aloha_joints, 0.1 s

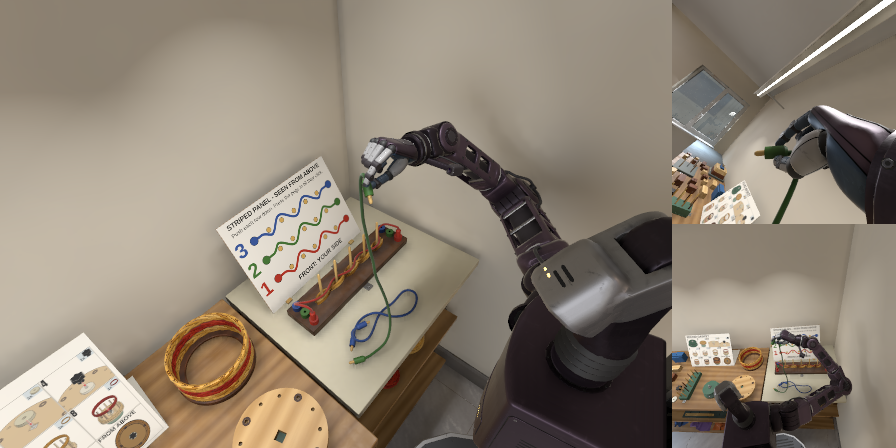R joints 52 66 -14 117 142 -41 -32, 402 -140 525, 26 86 -45, 16 42 89, 2, tips 9 30 103, 17 50 105, 5 38 53, -9 36 47, -18 35 43. Torso joints 652. Base. Camera 155 301 908, 44 -59 -68, -84 -53 -8
[0.904, 1.147, -0.247, 2.039, 2.473, -0.715, -0.556, 0.02, 0.009, 0.030, 0.103, 0.017, 0.050, 0.105, 0.005, 0.038, 0.053, -0.009, 0.036, 0.047, -0.018, 0.035, 0.043, 0.652, 0.000, 0.000, 0.000]

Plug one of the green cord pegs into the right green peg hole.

[0.649, 1.306, -0.090, 2.026, 2.471, -0.828, -0.725, 0.00, 0.016, 0.052, 0.093, 0.017, 0.028, 0.095, 0.005, 0.037, 0.053, -0.009, 0.036, 0.046, -0.018, 0.035, 0.043, 0.652, 0.000, 0.000, 0.000]
